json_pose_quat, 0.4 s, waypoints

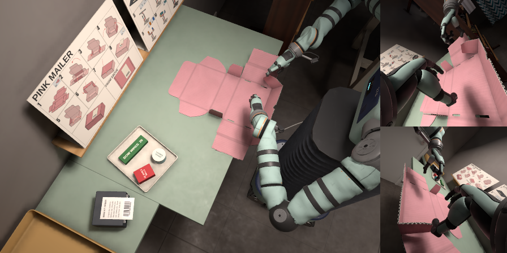R 389 -102 115, 23 33 -92, 50 76 40, 37, tips 13 5 95, 13 73 96, 5 37 62. L 408 75 107, 19 -27 -94, -45 83 -33, 38, tips 13 -5 102, 13 -74 102, 5 -36 61. Base. Camera 399 684 1178, 17 -36 -92, -90 -44 1
{"right": {"position": [0.389, -0.102, 0.115], "rotation": [0.061, 0.282, 0.937, 0.195], "gripper": 0.037, "thumb": [0.013, 0.005, 0.095], "index": [0.013, 0.073, 0.096], "middle": [0.005, 0.037, 0.062]}, "left": {"position": [0.408, 0.075, 0.107], "rotation": [0.060, -0.248, 0.954, -0.159], "gripper": 0.038, "thumb": [0.013, -0.005, 0.102], "index": [0.013, -0.074, 0.102], "middle": [0.005, -0.036, 0.061]}, "base": [0.000, 0.000, 0.000]}

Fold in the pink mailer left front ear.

{"right": {"position": [0.426, -0.020, 0.109], "rotation": [0.033, 0.262, 0.958, 0.109], "gripper": 0.047, "thumb": [0.013, -0.002, 0.103], "index": [0.013, 0.079, 0.103]}, "left": {"position": [0.330, 0.112, 0.099], "rotation": [0.089, -0.308, 0.918, -0.233], "gripper": 0.037, "thumb": [0.013, -0.006, 0.095], "index": [0.013, -0.072, 0.094], "middle": [0.005, -0.037, 0.062]}, "base": [0.000, 0.000, -0.001]}
